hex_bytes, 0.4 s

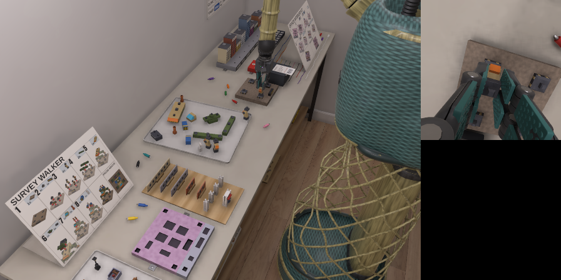R 276 1085 1688, 0 100 1, -90 0 43, 19. Base. Camera 1188, 0 66 75, 100 -1 0

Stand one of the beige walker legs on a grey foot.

8077FB7F8800800800B58800800800
